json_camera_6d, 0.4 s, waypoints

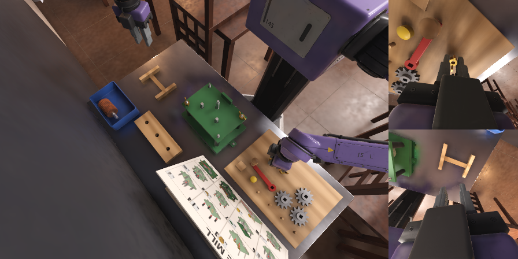R -171 -303 632, 7 36 93, -93 -31 19, 28. L 292 113 688, 6 35 93, 44 -85 29, 17. Base. Camera 736, -6 -35 -93
{"right": {"position": [-0.171, -0.303, 0.632], "rotation": [-0.352, 0.882, -0.312, -0.933, -0.307, 0.185], "gripper": 0.028}, "left": {"position": [0.292, 0.113, 0.688], "rotation": [-0.894, -0.396, 0.208, 0.443, -0.849, 0.288], "gripper": 0.017}, "base": [0.000, 0.000, 0.000]}

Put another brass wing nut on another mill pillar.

{"right": {"position": [-0.171, -0.304, 0.632], "rotation": [-0.352, 0.882, -0.313, -0.934, -0.307, 0.185], "gripper": 0.028}, "left": {"position": [0.264, 0.069, 0.588], "rotation": [-0.910, -0.366, 0.195, 0.410, -0.864, 0.291], "gripper": 0.000}, "base": [0.000, 0.000, 0.000]}
